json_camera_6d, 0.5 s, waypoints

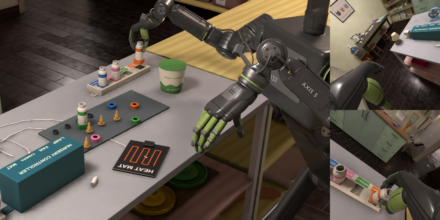R -105 -254 2244, -5 88 47, -79 -32 52, 24, tips 15 27 124, 24 65 125, 6 67 125, -10 42 56, -22 42 51. L 122 63 1247, -4 87 48, 90 -18 39, 96, tips 15 12 123, 21 -106 124, 4 -106 125, -13 -107 122, -28 -104 102. Base. Camera 1840, 4 -87 -48
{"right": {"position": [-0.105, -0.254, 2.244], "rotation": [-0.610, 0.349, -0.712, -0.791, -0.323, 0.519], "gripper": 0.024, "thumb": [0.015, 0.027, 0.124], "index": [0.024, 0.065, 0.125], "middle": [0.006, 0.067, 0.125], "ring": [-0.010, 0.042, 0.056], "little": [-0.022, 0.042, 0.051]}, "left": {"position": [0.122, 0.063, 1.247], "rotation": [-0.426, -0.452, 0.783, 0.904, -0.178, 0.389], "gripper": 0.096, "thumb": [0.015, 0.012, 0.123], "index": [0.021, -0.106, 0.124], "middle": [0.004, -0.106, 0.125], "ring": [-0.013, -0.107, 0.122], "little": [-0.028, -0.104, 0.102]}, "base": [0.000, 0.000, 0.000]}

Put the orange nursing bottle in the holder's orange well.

{"right": {"position": [-0.104, -0.247, 2.256], "rotation": [-0.664, 0.333, -0.670, -0.747, -0.348, 0.567], "gripper": 0.010, "thumb": [0.017, 0.045, 0.119], "index": [0.023, 0.056, 0.123], "middle": [0.006, 0.059, 0.122], "ring": [-0.011, 0.042, 0.056], "little": [-0.021, 0.042, 0.051]}, "left": {"position": [0.122, 0.063, 1.247], "rotation": [-0.426, -0.453, 0.783, 0.904, -0.178, 0.389], "gripper": 0.096, "thumb": [0.015, 0.012, 0.123], "index": [0.021, -0.106, 0.124], "middle": [0.004, -0.106, 0.125], "ring": [-0.013, -0.107, 0.122], "little": [-0.028, -0.104, 0.102]}, "base": [0.000, 0.000, 0.000]}
